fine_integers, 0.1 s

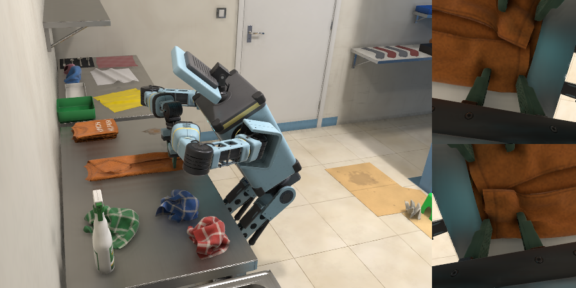R 327 -49 918, 0 20 -98, 100 1 0, 40. L 329 55 917, 1 -29 -96, -100 0 -1, 40. Base. Camera 715 1669 1887, -29 -84 -46, -95 31 3
32670,-4863,91766,-21064,-21294,-2094,3985,32872,5519,91734,20702,-20682,3188,4039,0,0,0

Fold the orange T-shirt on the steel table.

32746,-4872,91460,-21057,-21292,-2056,3986,32914,5559,91438,20702,-20667,3146,4040,6,-5,-2
